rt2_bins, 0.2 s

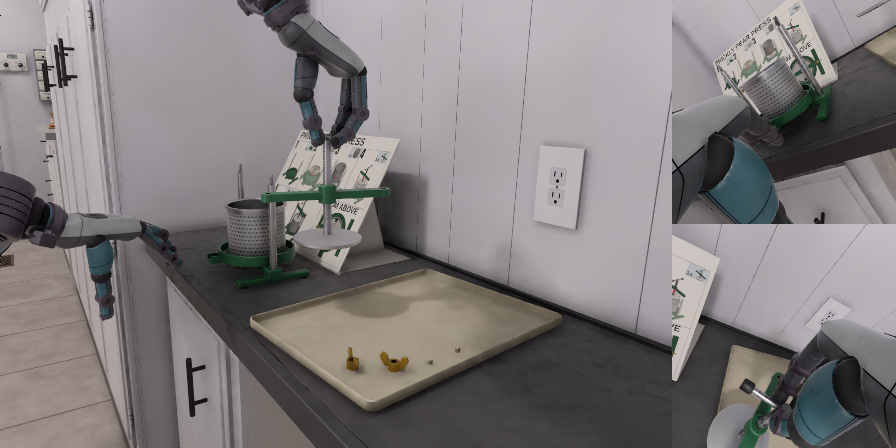R 669 -187 291, -5 2 -100, 98 -19 -5, 4, tips 22 45 153, 30 70 154, 6 69 155. L 405 0 36, 34 16 -93, -84 -39 -38, 119, tips 21 14 152, 30 -130 154, 6 -130 154. Camera 315 -884 338, 46 86 -23, 88 -47 0

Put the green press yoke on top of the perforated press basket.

0 126 150 154 128 128 98 255 128 128 128 128 128 128 128 128 128 128 128 128 128 128 128 0 128 128 128 128 128 128 128 128 128
